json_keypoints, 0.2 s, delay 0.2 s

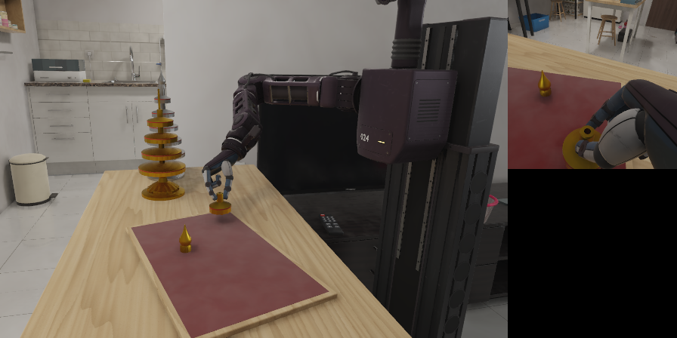R 503 -64 75, 6 57 -82, 99 -11 0, 3, tips 13 28 104, 13 52 105, 6 37 54, -8 35 49, -18 33 44. Base. Camera 764 722 372, -39 -88 -27, -92 40 2
{"arm": {"points": [496.5, -132.6, 172.9, 491.8, -62.7, 74.8, 515.2, -65.1, 74.7], "thumb": [12.5, 28.3, 104.0], "index": [12.9, 51.9, 105.2], "middle": [5.8, 36.8, 54.0], "ring": [-8.2, 34.5, 48.7], "little": [-17.6, 32.8, 44.0]}, "base": [0.0, 0.0, 0.000]}

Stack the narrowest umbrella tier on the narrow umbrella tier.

{"arm": {"points": [508.1, -181.1, 255.7, 508.1, -111.2, 157.7, 527.8, -114.1, 157.6], "thumb": [13.5, 36.8, 101.5], "index": [13.9, 42.9, 102.2], "middle": [5.8, 37.8, 53.0], "ring": [-8.4, 34.9, 48.3], "little": [-17.6, 33.8, 43.0]}, "base": [0.1, 0.2, 0.000]}
